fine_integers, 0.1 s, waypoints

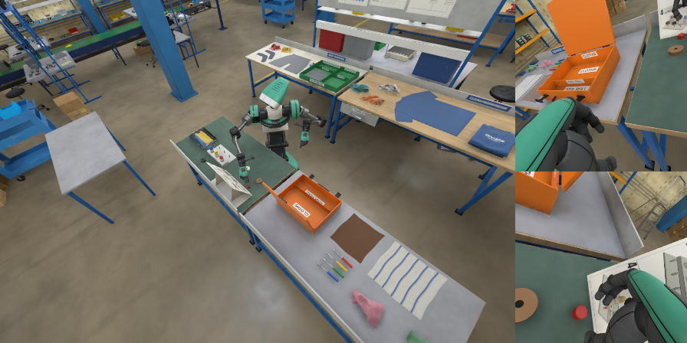R 714 -332 104, -1 0 -100, 100 8 -1, 44, tips 15 17 124, 24 76 125, 6 76 125, -10 40 66, -21 40 59. L 450 203 183, 6 -19 -98, -98 19 -9, 23, tips 15 -21 124, 15 -73 125, 6 -43 74, -10 -40 66, -21 -39 60. Base. Camera 1903 -119 1656, -63 -6 -78, 5 99 -12
71399,-33227,10381,-21310,-23019,77,4436,1477,1702,12438,2369,7637,12544,607,7638,12539,-1016,3999,6584,-2114,3953,5916,45020,20321,18253,19373,-23608,2810,2262,1483,-2054,12427,1525,-7291,12540,635,-4341,7409,-951,-4003,6615,-2130,-3929,5993,0,0,0

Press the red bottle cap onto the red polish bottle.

73160,-32670,8797,-21087,-23336,-76,4403,1480,1632,12437,2371,7621,12543,608,7630,12542,-1021,3989,6580,-2173,3958,5935,45092,20341,18172,19387,-23538,2749,2236,1496,-2040,12426,1520,-7296,12538,630,-4341,7419,-959,-4024,6548,-2074,-3954,5836,-1,9,3
